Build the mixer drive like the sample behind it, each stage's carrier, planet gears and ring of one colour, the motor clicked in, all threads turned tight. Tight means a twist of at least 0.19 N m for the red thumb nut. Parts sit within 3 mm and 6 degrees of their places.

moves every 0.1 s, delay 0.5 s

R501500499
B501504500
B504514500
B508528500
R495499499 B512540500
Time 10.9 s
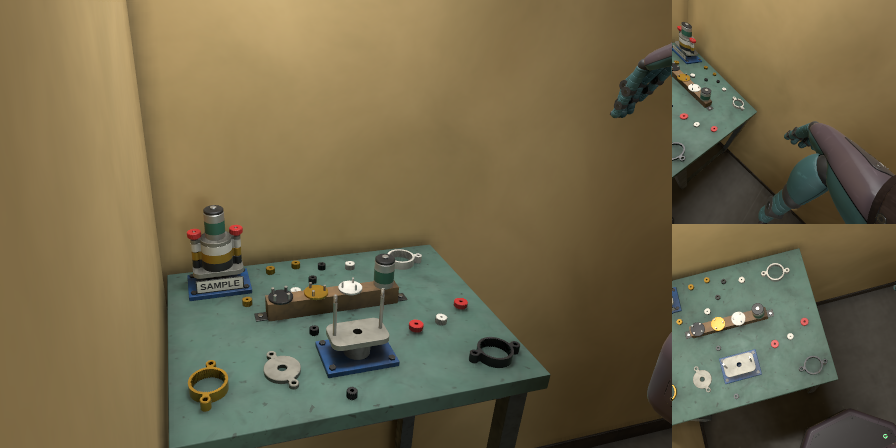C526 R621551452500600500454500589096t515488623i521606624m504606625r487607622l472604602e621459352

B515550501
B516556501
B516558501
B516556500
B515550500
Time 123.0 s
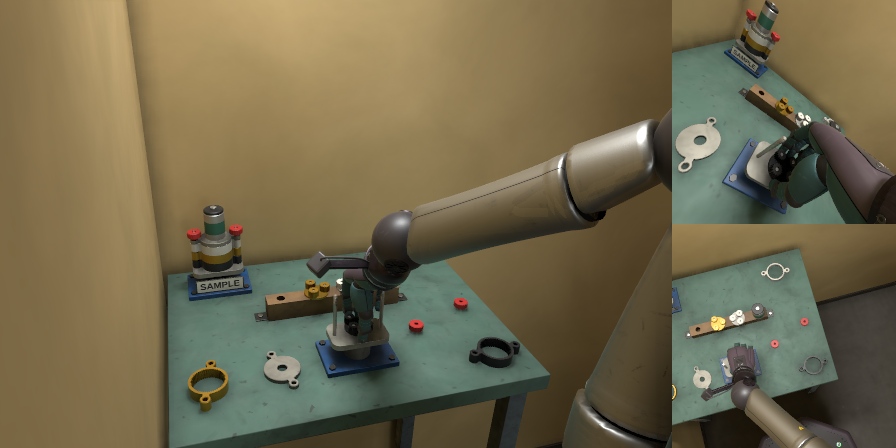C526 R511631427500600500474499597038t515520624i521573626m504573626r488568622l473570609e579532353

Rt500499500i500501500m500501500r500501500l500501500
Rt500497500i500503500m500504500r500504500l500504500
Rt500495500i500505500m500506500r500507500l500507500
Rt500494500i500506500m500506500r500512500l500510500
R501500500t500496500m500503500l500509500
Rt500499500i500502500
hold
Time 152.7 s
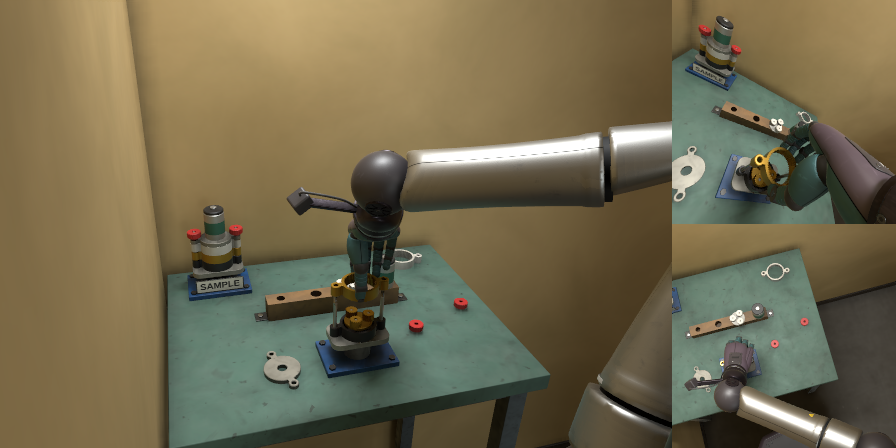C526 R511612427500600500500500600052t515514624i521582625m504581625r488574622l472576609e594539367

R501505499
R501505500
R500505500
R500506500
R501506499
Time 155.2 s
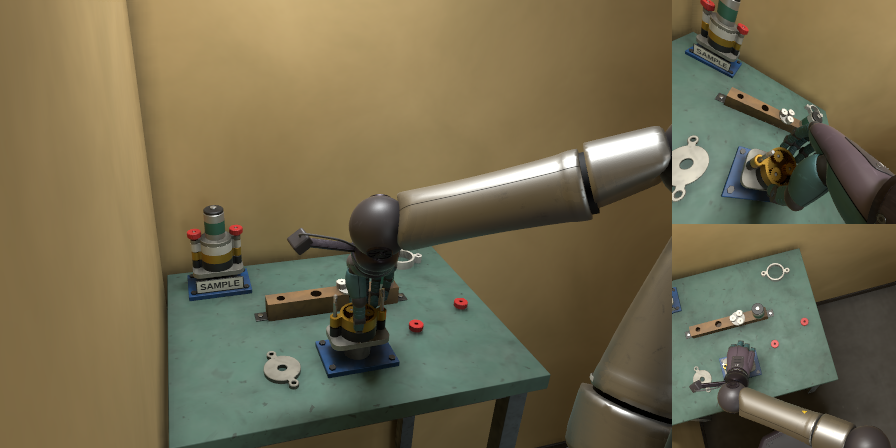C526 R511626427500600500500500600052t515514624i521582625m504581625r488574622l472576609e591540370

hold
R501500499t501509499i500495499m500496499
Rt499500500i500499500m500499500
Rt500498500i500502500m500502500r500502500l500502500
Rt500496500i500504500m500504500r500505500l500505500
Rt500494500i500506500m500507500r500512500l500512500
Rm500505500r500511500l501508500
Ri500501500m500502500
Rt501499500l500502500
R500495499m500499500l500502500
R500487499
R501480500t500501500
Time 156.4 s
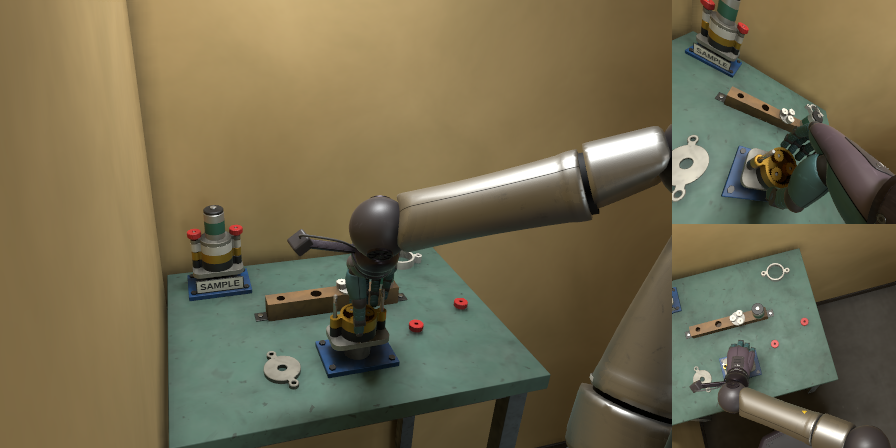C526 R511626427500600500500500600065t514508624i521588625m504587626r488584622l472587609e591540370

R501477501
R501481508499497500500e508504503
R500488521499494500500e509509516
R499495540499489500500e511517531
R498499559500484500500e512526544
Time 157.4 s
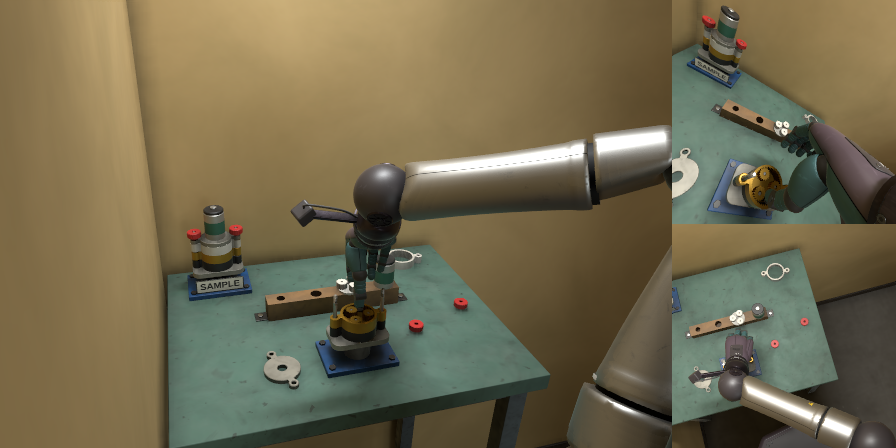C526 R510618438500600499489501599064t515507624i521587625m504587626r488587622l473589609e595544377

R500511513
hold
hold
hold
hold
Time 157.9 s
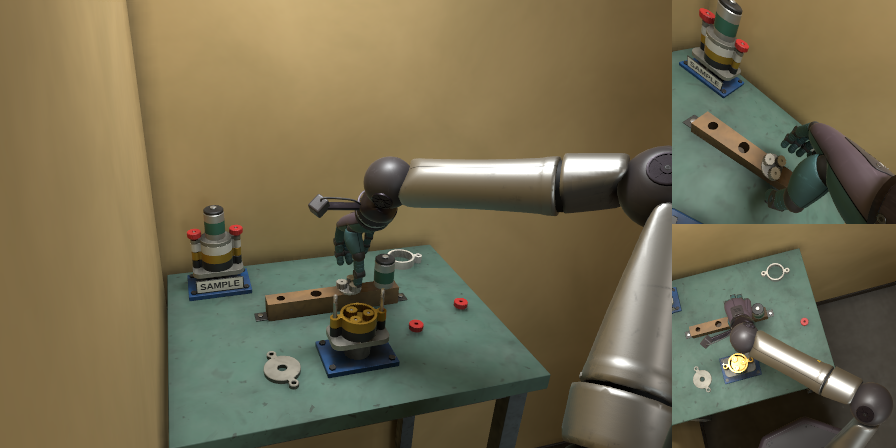C526 R509627463501600499467501594064t515507624i521587625m504587626r488587622l473589609e597559396

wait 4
R500499499
hold
hold
R500506498t500505500i500495500m500495500r500495500l500495500
R500514498
R500520498t500505500i500495500m500495500r500495500l500496500
R500521498i500499500m500499500r500497500l500498500e501507506
R500515498t500508500i500496500m500498500
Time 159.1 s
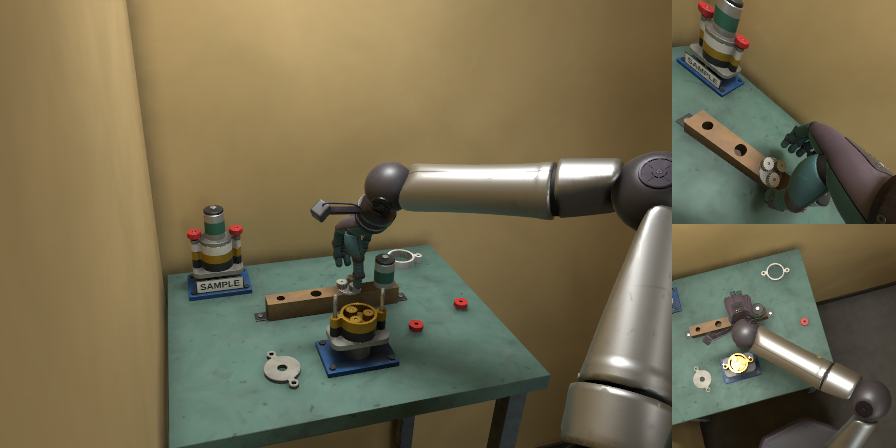C526 R509629465500600500466500594064t515507624i521587625m504587626r488587622l473589609e597560397

Rt500502500i500498500
Rt500508499i500494499m500496499
Rt500497500i500501500m500499500
Ri500501500
hold
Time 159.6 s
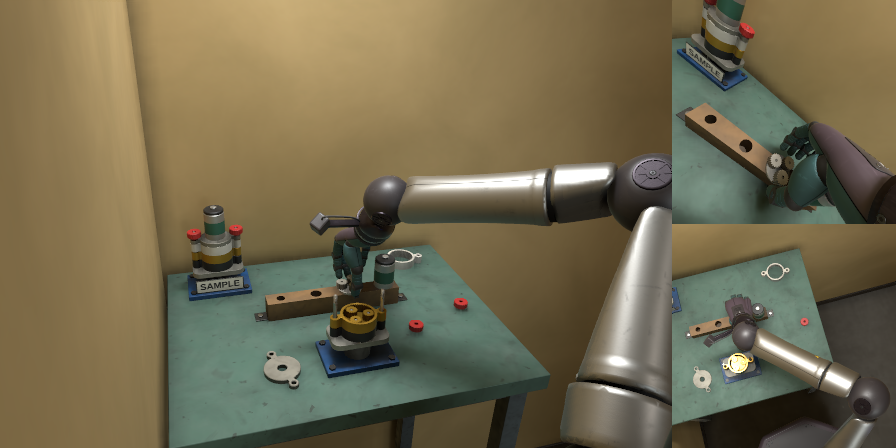C526 R508636464500600500466500594053t515514624i521581625m504582626r488581622l473583609e597562399

Rt500504500i500494500m500495500r500489500l500490500
Rt500506500i500490500
Rt500505500i500495500m500495500r500495500
Rt499500500m500495500r500497500
Ri500499500m500498500r500498500l500498500
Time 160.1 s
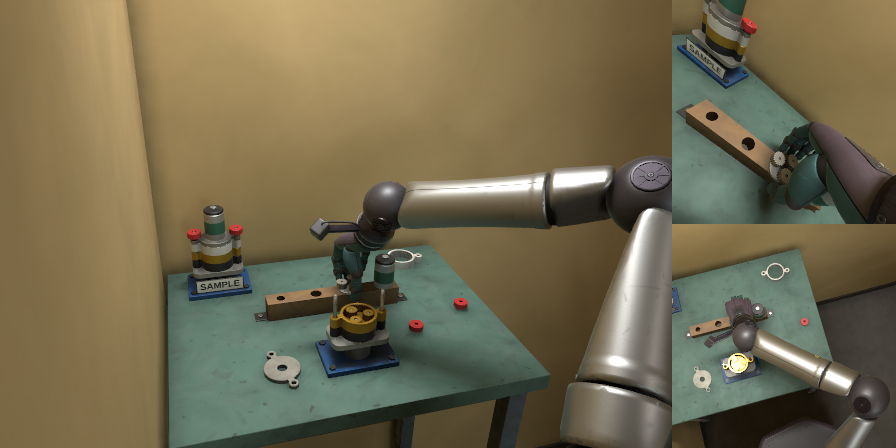C526 R508636464500600500466500594050t515514624i521580625m504580626r488581622l473582609e597562399

Rt500506499i500496499r500496500l500498500
Rt501513498i500493499m500499499
Rt502517497i499492499m500497499
R501494499t501513498i499493499
R501486499t501513498i499491499m501494499r500499500l500498500
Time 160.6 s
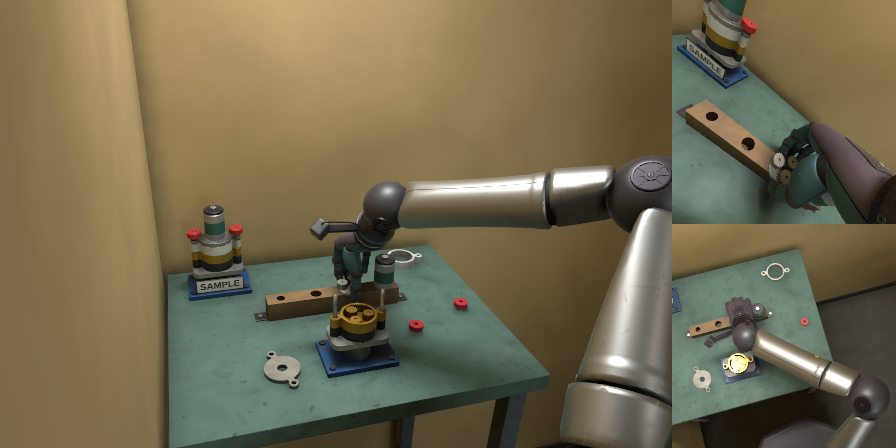C526 R508636464500600500466500594042t515517624i521574625m504573626r488571622l473572609e597562399

R501471495i500490498
R501455487500499501500e505485483
R501453469t501514497e509479473
R503464446500498500500t501515497e513475462
R504481428t501516497e514473454
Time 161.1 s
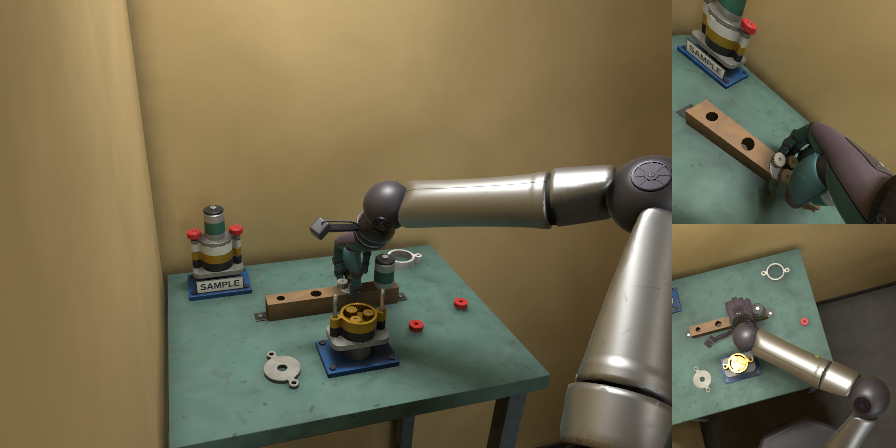C526 R509635464500600500466500594038t515520624i521573626m504574626r488568622l473570609e597561399

R504492418500498500500e515474451
R504499426e513480457
R503501443
R502501465499499499500
R501500482
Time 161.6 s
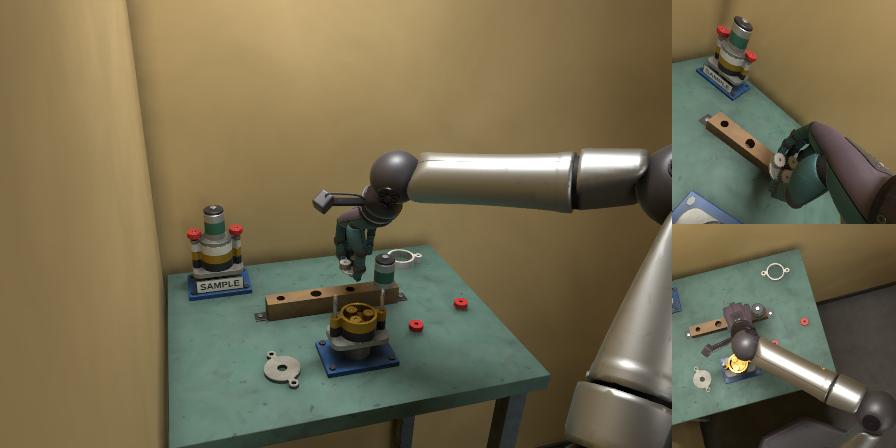C526 R510619449500600500464500593038t515520624i522572625m504573626r488567622l473569609e601552386

hold
hold
hold
hold
Rt502515497m500494498
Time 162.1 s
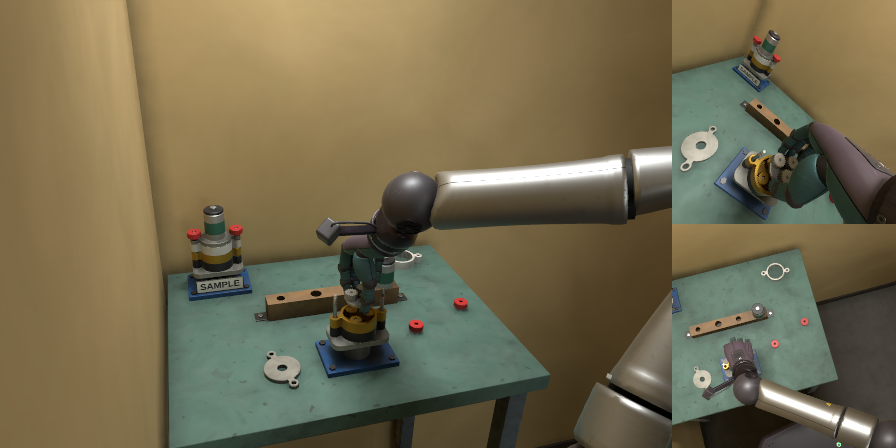C526 R511619428500600500463500593038t515520624i522572625m504573626r488567622l473569609e605547373

hold
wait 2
R500501499500502500500
R499503499500504501500
R499504498500505501500
R499504498
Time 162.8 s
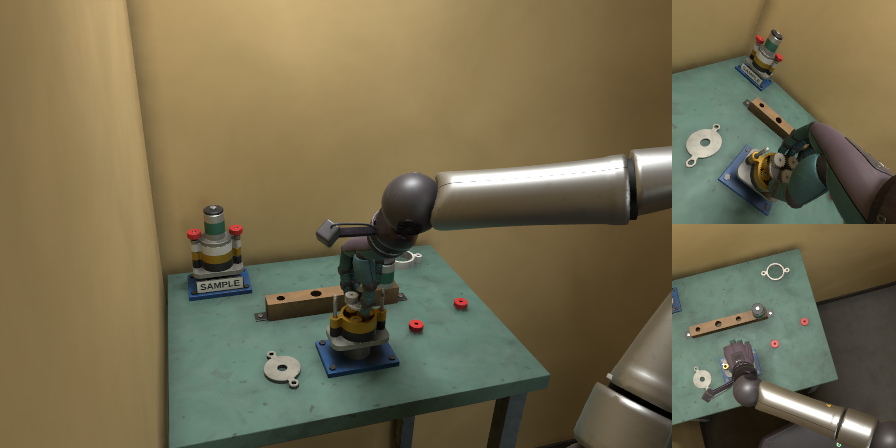C526 R511619427500600500463500593038t516520624i522572625m504573625r488567622l473569609e605547373

R500504499
R500504499
R501503500
R501502499
R501502499
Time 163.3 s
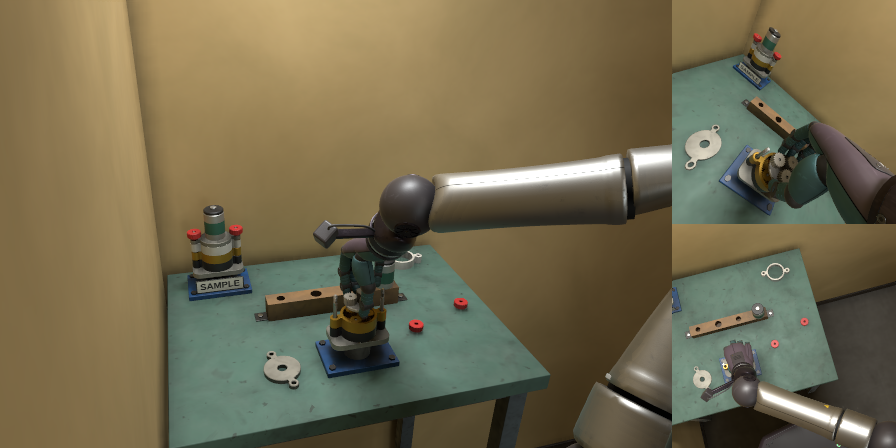C526 R511620427500600500466500594038t516520624i522572625m504573625r488567622l473569609e603545373

R501503499
R501503499
R500503500
R500503499
R501499499
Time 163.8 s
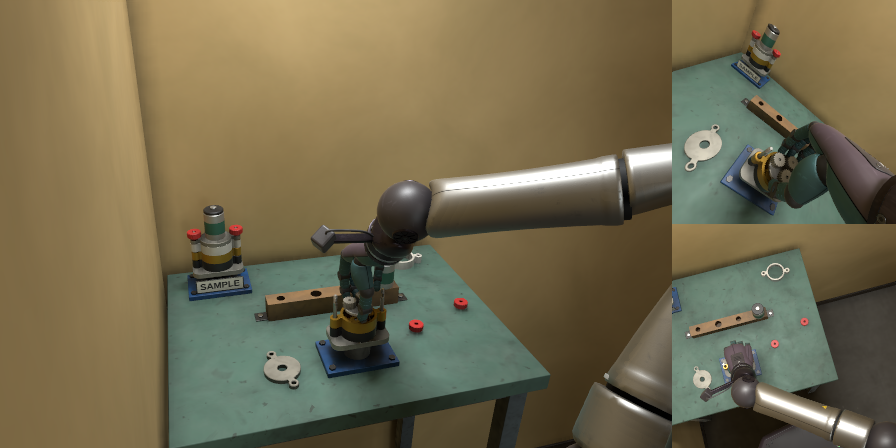C526 R511622427499600500467500594038t516520624i522572625m504573625r488567622l473569609e603545373

R501499499
hold
hold
hold
hold
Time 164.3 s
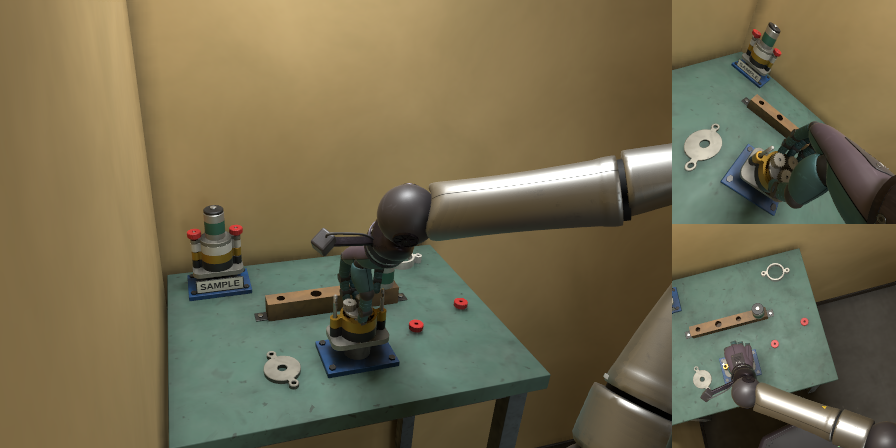C526 R511623427499600500467500594037t516520624i522572625m504573625r488567622l473569609e602545373

Rt500513498i499493499m500496499
Rt500505500i500497500m500499500
Rt500499500i500501500m500501500r500501500l500501500
Rt500497500i500503500m500503500r500503500l500503500
Rt500496500i500505500m500505500r500506500l500506500
Rt500495500i500507500m500507500r500512500l500511500
Rt500497500i500505500m500506500l500510500
Rm500503500l500507500
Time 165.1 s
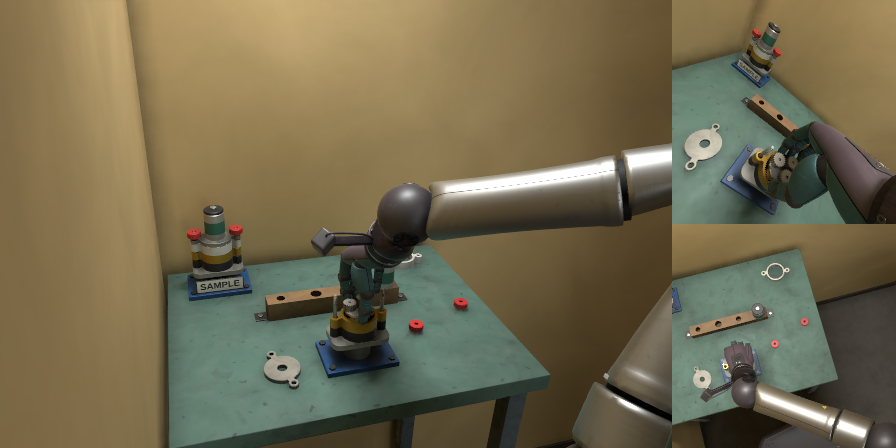C526 R511623427499600500467500594039t516519625i522572626m504573625r488567622l473569609e603545373

Rm501500500
R500494499t500494500i499507500m500505500r500507500l501505500
R500485499
R502474504501500499500m500505500
R505463512l500503500
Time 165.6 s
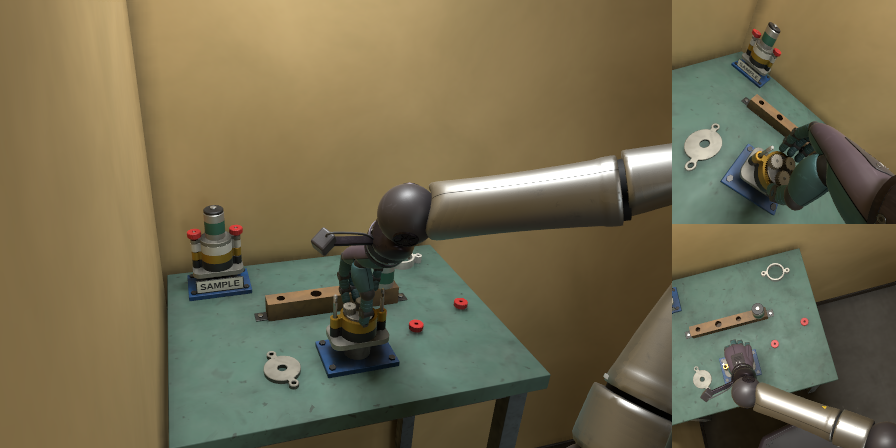C526 R511623427499600500467500594051t516514625i522580626m504581625r488579622l472581610e603545373

R511465529e509508507
R520476550500501500500e510515519
R527489568e509520530
R530497579e507524536
R531501582e505528539
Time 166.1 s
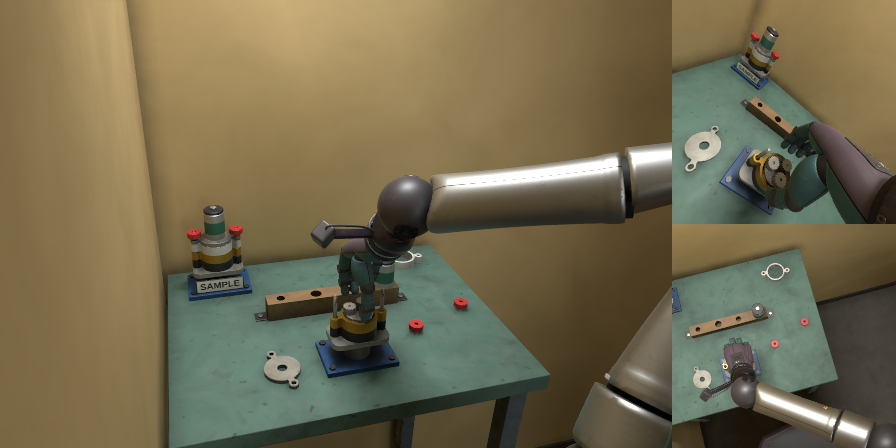C526 R511617428500600500467500594063t515508625i521586626m504586625r488586622l473586610e604545371

R532503583e502531541
R532514583e500535543
R532532584e498541545
R531551583501501500500e496548547
R531563582e494555547
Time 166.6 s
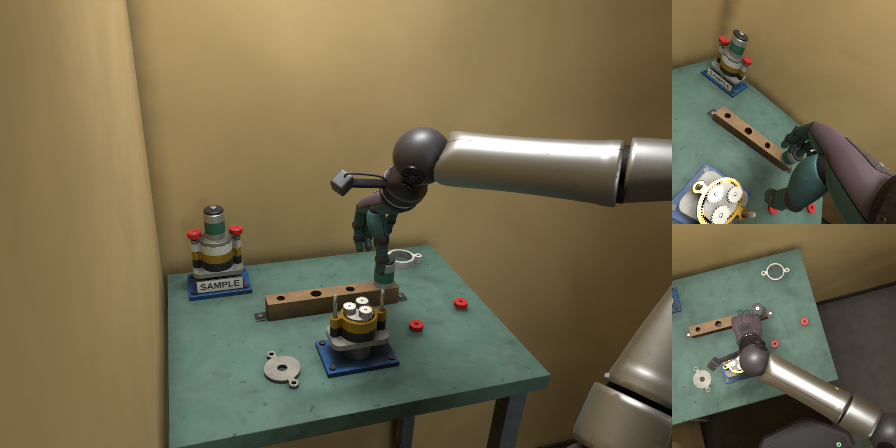C526 R519609452500600500468500595063t515508625i521587626m504586625r488586622l473589609e607553383

R527561571
R520548553
R512529532
hold
R502504505
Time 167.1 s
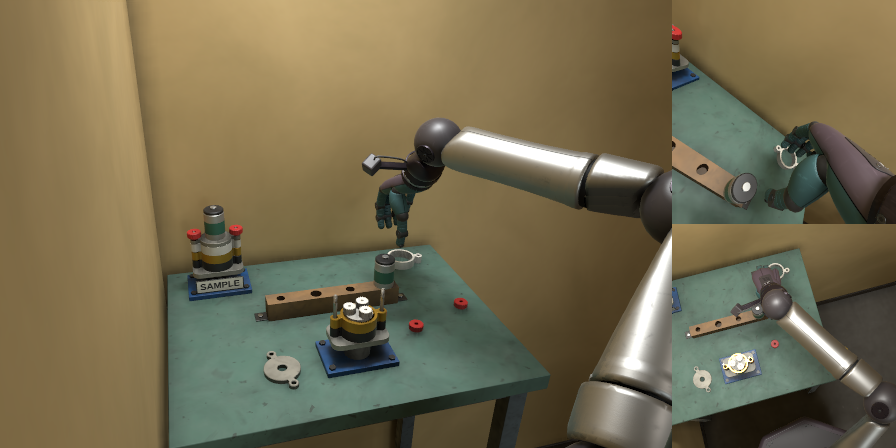C526 R531621488500600499468501595063t515508625i521587626m504586625r488586622l473589609e605571402

hold
hold
hold
hold
hold
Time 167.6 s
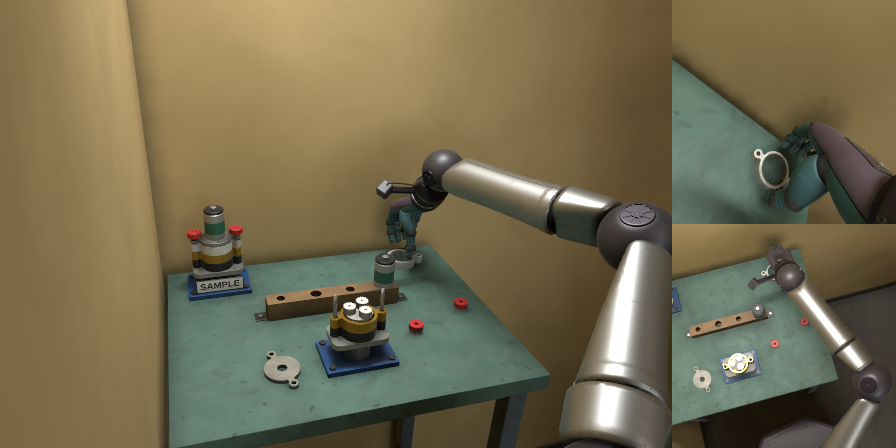C526 R537636506500600500469500595063t515508625i521587626m504586625r488586622l473589609e603582410

R499504499
R499511499
R499516499
R500516499
R500511498
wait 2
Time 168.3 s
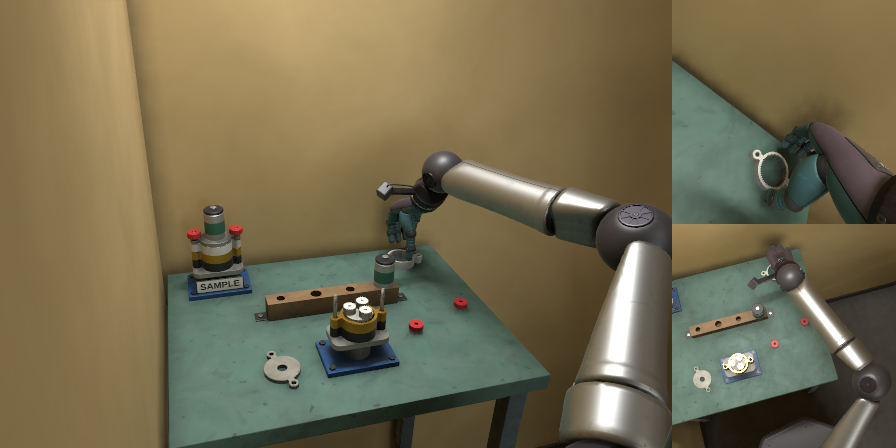C526 R537637506500600500469500595063t515508625i521587626m504586625r488586622l473589609e603582410

R500500499
hold
hold
Rt500510500i500489500m500490500r500490500l500490500
Rt500505500i500498500m500499500r500495500l500495500
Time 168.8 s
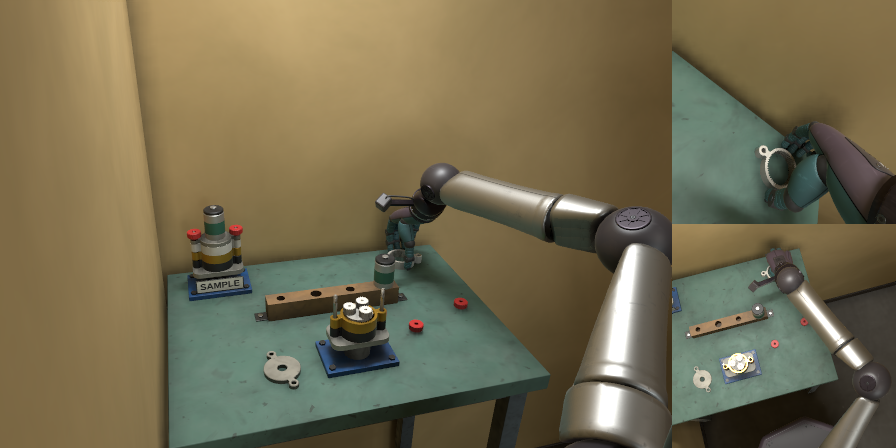C526 R537643506500600500469500595063t515508625i521587626m504586625r488586622l473589609e603583411

Ri500497500m500496500l499500499
Rt500502500i500499500r500496500l499497499
Rt500509499i500493499m500496499
Rt500516498i500490499m500495499
R500495499t501517498i500490499m500495499
R499487498t501518497i500490499m500494499r500498500l500499500e500499500
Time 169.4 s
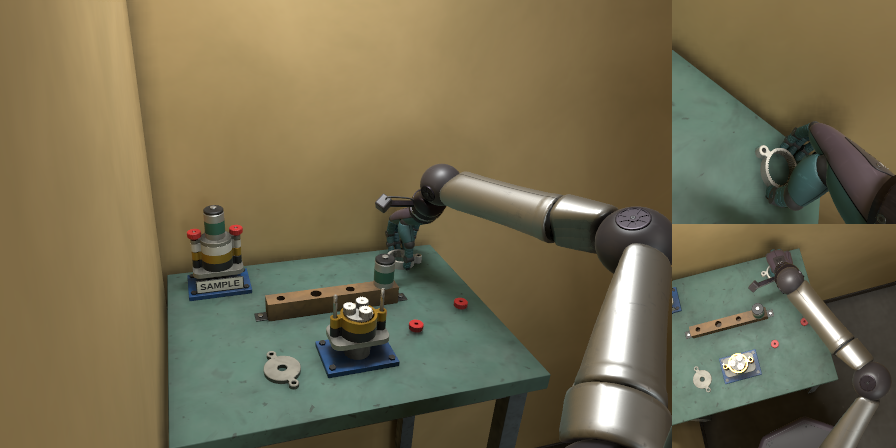C526 R537643506500600500469500595056t516512625i521583626m504583625r488581622l473583610e603584411

R496471489i500489499m500493499e502489493
R491453473500499500500e504475484
R484438454500498500500e507461473
R478430437500497500500e508453464
R474433426500496500500e507452459
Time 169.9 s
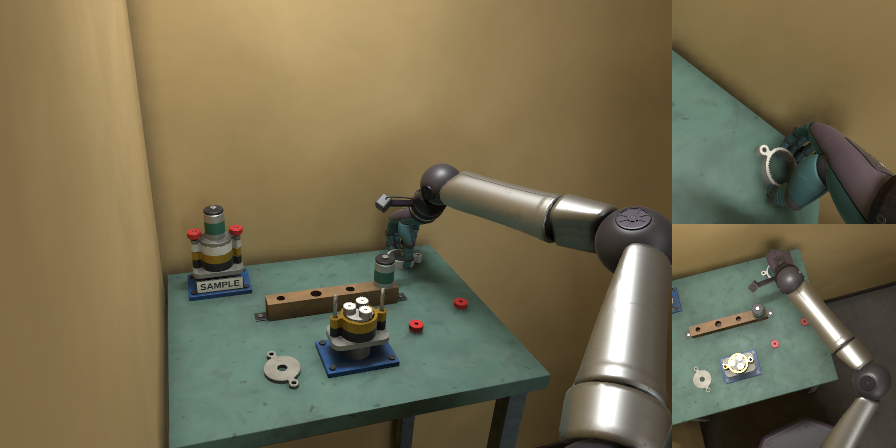C526 R537642506500600500469500595052t515514624i521581625m504581625r488576622l472578609e603583411

R472444421499496500500e506456457
R471460419499496500500e505462458
R471478419499496500500e504467460
R471491419e503472462
R472498419499497500500e502475464
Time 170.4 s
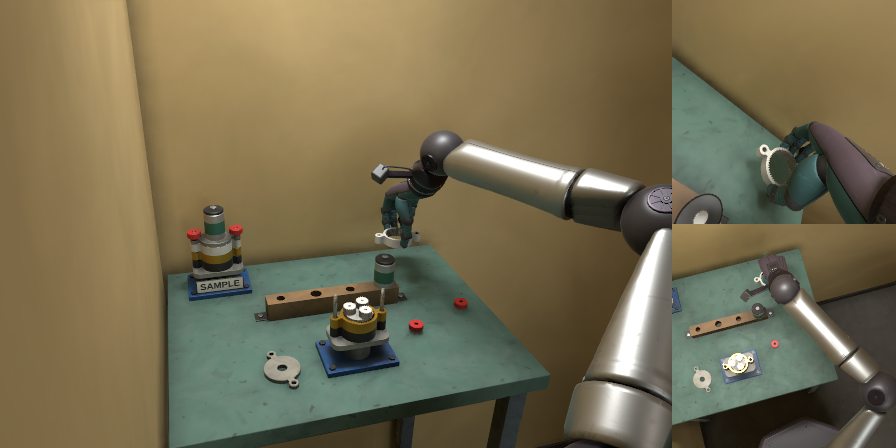C526 R531618487500600501466499594052t515514624i521581625m504581625r488575622l472577609e606568399

R472500420499496500500e500478466
R473500422499496500500e498480469
R477503433499497500500e497485475
R483506450499498500500
R490507469
